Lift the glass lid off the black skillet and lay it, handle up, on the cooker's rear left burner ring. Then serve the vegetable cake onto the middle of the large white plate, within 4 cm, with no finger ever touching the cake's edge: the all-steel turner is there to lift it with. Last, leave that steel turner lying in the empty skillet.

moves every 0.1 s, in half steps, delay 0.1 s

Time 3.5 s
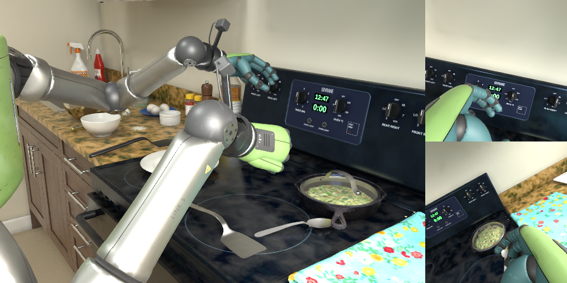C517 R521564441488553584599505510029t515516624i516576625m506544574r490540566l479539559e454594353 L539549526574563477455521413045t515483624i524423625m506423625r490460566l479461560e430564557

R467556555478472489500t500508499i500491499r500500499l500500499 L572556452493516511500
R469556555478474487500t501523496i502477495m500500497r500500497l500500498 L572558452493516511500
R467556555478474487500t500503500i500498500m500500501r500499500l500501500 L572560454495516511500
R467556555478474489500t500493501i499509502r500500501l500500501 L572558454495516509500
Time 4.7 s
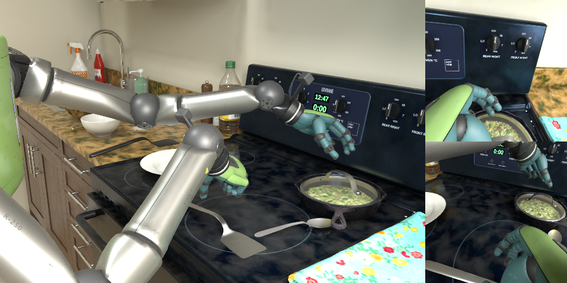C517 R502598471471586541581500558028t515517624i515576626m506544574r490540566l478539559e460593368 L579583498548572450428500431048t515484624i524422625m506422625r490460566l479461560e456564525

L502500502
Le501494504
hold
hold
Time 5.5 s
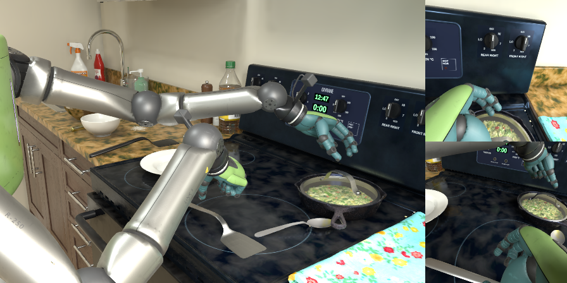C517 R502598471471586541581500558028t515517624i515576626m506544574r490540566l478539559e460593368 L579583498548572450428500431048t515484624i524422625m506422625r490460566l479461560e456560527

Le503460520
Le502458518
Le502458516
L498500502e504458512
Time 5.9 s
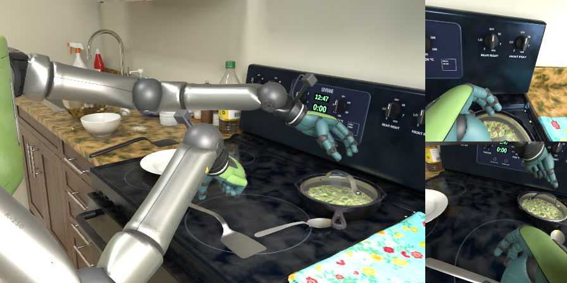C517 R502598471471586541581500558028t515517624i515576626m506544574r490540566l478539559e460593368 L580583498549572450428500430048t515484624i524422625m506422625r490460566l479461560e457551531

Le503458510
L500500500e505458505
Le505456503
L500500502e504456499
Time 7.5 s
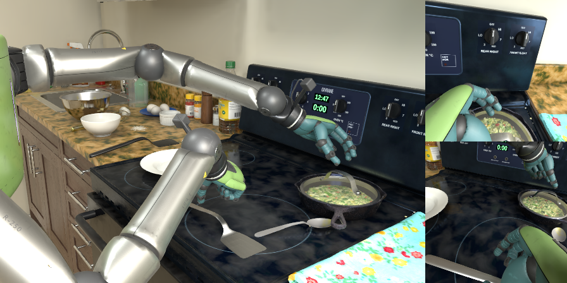C517 R500603470471587541581500558028t515517624i515576626m506544574r490540566l478539559e458595367 L579588496549572450429500430048t515484624i524422625m506422625r490460566l479461560e459534530

R493546495 L496546488
R496540499 L499540494
R498528500 L499530496e505510489
R500518500 L500518498e503504492
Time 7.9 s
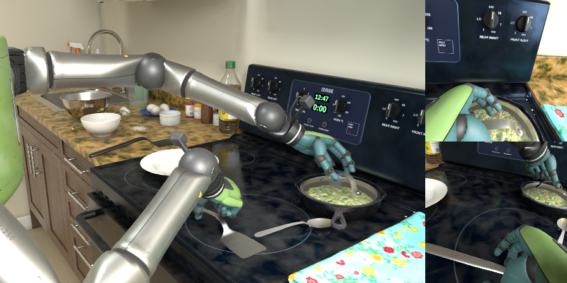C517 R500610469471586541581500558028t515517624i515576626m506544574r490540566l478539559e454598365 L578596494549572450429500430048t515484624i524422625m506422625r490460566l479461560e460539529

L500508500
hold
R500500500
hold
Rt500503500i500497500 Lt500497500i500502500m500502500
Rt500505500i500494500 Lt500495500i500505500m500504500
Rt500505500 Lm500504500
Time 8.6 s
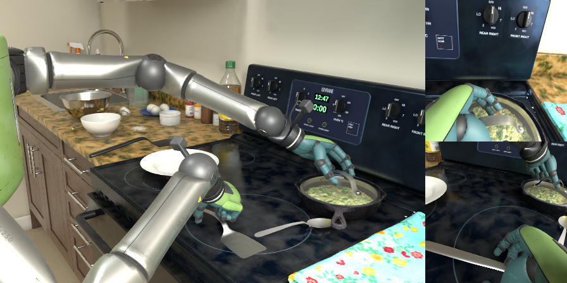C517 R500612469471587541581500558024t515520624i515574626m506544574r490540566l478539559e454598365 L578597494549572450429500430044t515482624i524424625m506423625r490460566l479461560e460539528

Rt500504500i500494500 Lt500496500i500505500m500504500
Rt500503500i500494500 Lt500497500i500504500m500504500
Rt500503500i500494500 Lt500497500i500504500m500504500
Rt500503500i500494500 Lt500497500i500504500m500504500
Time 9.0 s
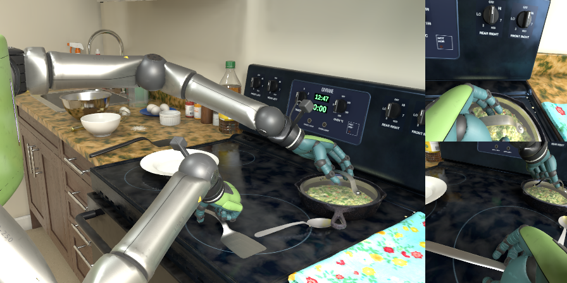C517 R500612469471586541581500558016t515524624i515567626m506544574r490540566l478539559e454598365 L578597494549572450429500430034t515478624i524430625m506429625r490460566l479461560e460539528

Rt499504500i500494500 Lt500497500i500504500m500504500
Ri500494500 Lt500497500i500504500m500504500
Rt500504500i501494500 Lt500497500i500504500m500504500
Rt500504500i501494500 Lt500497500i500504500m500504500
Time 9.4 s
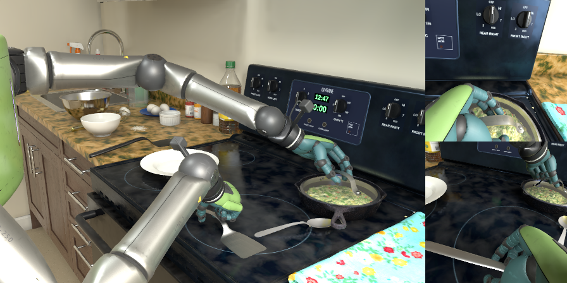C517 R500612469471586541581500558009t515528624i516560626m506544574r490540566l478539559e454598365 L578597494549572450429500430026t515475624i524435625m506433625r490460566l479461560e460539528

Rt500504500 Lt500497500i500504500m500504500
Rt500504500 Lt500496500i500504500m500504500
Rt500504500 Li500505500m500504500
Rt500504500 Lt500496500i500499500m500504500
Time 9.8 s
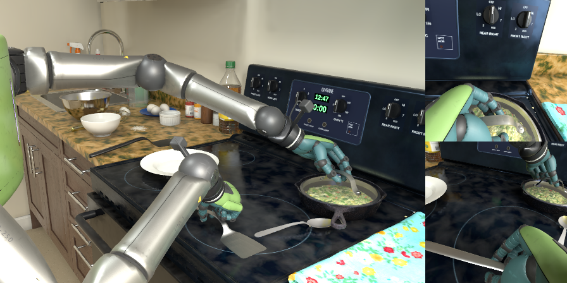C517 R500612469471586541581500558003t515532624i516556626m506544574r490540566l478539559e454598365 L578597494549572450429500430019t515471624i524438625m506438625r490460566l479461560e460539528

Rt500505500 Lt500496500i500499500m500504500
Rt500501500i500498499 Lt500496500m500504500
Rt501505498i501494497m500500499r500500499l500500499 Lt500496500m500504500
Rt500502500i500501500m500500501r500500501l501500500 Lt499496500m500504500
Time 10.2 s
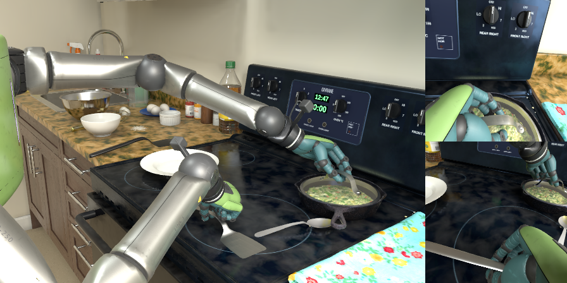C517 R500612469471587541581500558000t515536624i516554625m506544574r490540566l478539559e454598365 L578597494549572450429500430011t516466624i524437626m506443625r490460566l479461560e460539528

Rt500501500i500501500 Lt499496500m500504500
Rt500505499i500496499m500500499r500500499 Lt500496500m500504500
Rt501511496i502487495m500500497r500500497l500500498 Lt500496500m500504500
Rt501514495i502486495 Lt500496500
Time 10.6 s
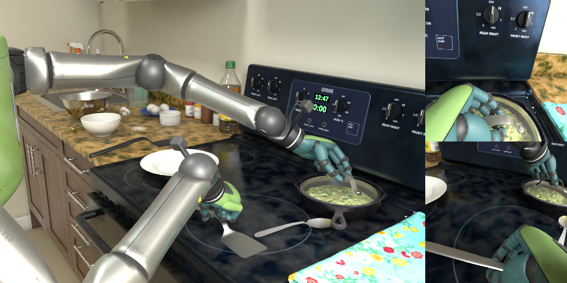C517 R500612469471586541581500558000t515539624i517552624m506544573r490540565l479539559e454598365 L578597494549572450429500430004t515462624i524437626m506448625r490460566l479461560e460539528

Rt501510496i501491496m500500497r500500497l501500497 Lt500496500
Rt501507498i501494498m500500497r500500497 Lt500496500
Rt501504499i501496499m500500497l501501498 Lt501490496i499507498m500505497r500500499l500500498
Rm500500497r500500497l500500498 Lt502482492i498511497m499509495r500500497l501500497
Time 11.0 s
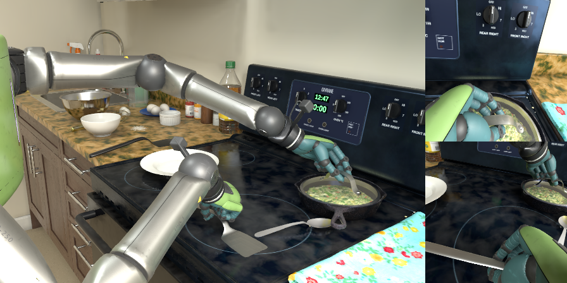C517 R500612469471587541581500558000t515540623i517551624m506544570r490540562l479539556e454598365 L578597494549572450429500430001t515460625i524437626m506449625r490460566l479461560e460539528

Rm500500497l500500498
Rt501504499m500500497r500500497l500500498 Lt502483493m499508496r500500497l501499497
Rt501503499i500497499m500500497r500501498l500501498 Li499509497r500500497
Rt501502500i500498500m500501499l500501499 Lt502483493m501507496l500500498
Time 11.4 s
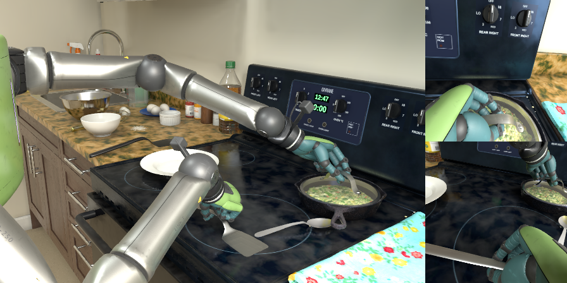C517 R500612469471586541581500558000t515539623i517551625m506544566r490540559l479540553e454598365 L578597494549572450429500430000t515457623i523440625m505452624r490460562l479460556e460539528

R500494500i500499500m500500501r500502500l500501501 L500494502t502482492i499510497m501507496r500500497l500500498
R500486500t500501500m500500502r500501502 L500488502t502478490i498512496m500509495l500500498
R500474500i500499499m500500503l500500502 L500478502500500500500t502474487i498513495m498511494r500499497l500499498
R500460500t500501500m500500503r500500503l500499502 L500466500t503470484i497515494m498512493l500499498
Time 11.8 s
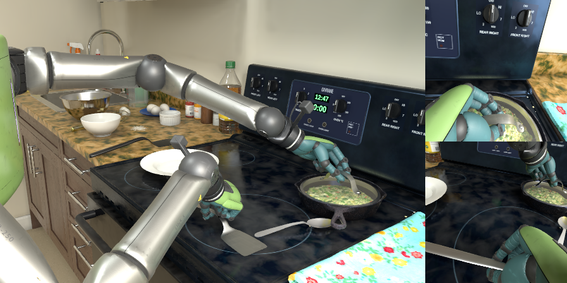C517 R500609469470586541581500558000t515538624i517552625m506544567r490541560l479541554e455597365 L578597494548572451429499430000t515457623i524440625m505454623r491460559l479460553e460539528

R500450500m500500503l500499502 L500454500t505467481i497518492m499514491l500499498
R498446498t501500500i500500501m500500503r500499502l501499502 L500446500t506465478i497519491m499515490r499499499
R498454498r500499502 L496442503t506464478r499499499l500499499
R498468500m500500502l500500502 L494456501l500499499
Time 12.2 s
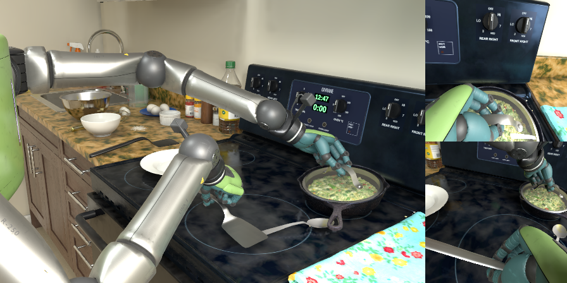C517 R500599469471586541581500558000t515538624i516554626m506544570r490541562l479540556e458594366 L579591495549572450429499430000t515456623i525442625m505454623r490459557l478459552e460536530

R498480500i500499499 L496468501
Rr499500501l500500501 Lr500499499
Rm500500501
Rt499500500r500500501 L498484502
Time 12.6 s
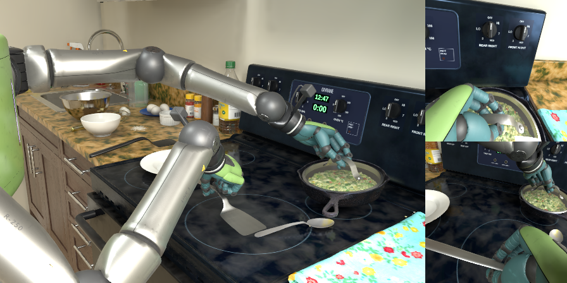C517 R500596469470586541581500558000t515537624i516553625m506544572r490540564l479540558e459593367 L578588494548572450429499430000t515456623i525442624m505454623r490458556l478458551e460535530

hold
R498498498
hold
R496498499 L496482501
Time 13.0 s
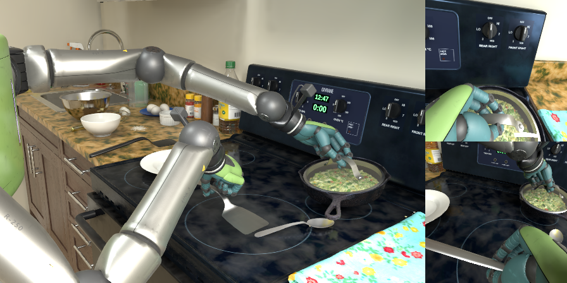C517 R500596469470586541581500558000t514537624i516554625m506544572r490540564l479539558e459593367 L578588494548572450429499430000t515456623i525442624m505454623r490458556l478458551e460535530

R496498499t501501500 L496480501
hold
R498498498
hold
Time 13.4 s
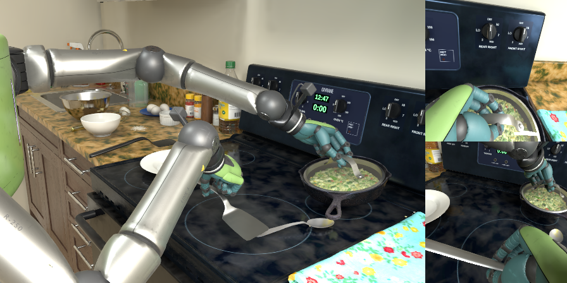C517 R500596469470586541581500558000t515537625i516554625m506544572r490540564l479539558e459593367 L578587494548572450429499430000t515456623i525442624m505454623r490458556l478458551e460534530

hold
L496492501
L496502501e501502496
L494512499e503506495
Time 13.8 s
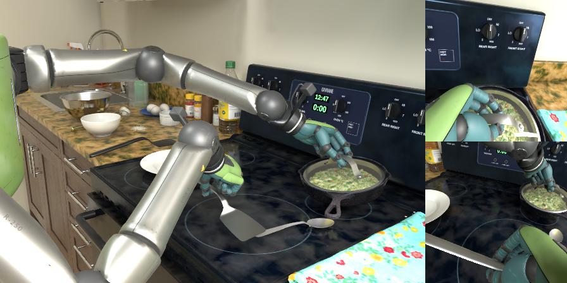C517 R500596469470586541581500558000t515537625i516554625m506544572r490540564l479539558e459593367 L578589494548572450429499430000t515456623i525442624m505454623r490458556l478458551e460535530

L492518499502500498500e501512496
L492516499e501512496
L494512501e501510496
L496506501e503508494
